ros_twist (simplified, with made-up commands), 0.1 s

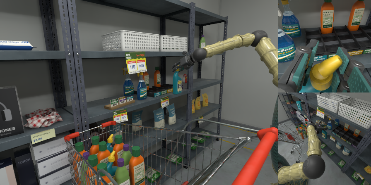R 769 -317 629, 82 -38 -43, -51 -83 -24, 32. Base. Camera 359 897 709, 52 -83 -21, -85 -52 -4

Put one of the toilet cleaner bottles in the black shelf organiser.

twist: {linear: {x: 0.074, y: -0.011, z: 0.005}, angular: {x: -0.05, y: -0.12, z: 0.00}}
gripper: {position: 0.000}
cmd_vel: {linear: {x: 0.000, y: 0.000}, angular: {z: 0.01}}
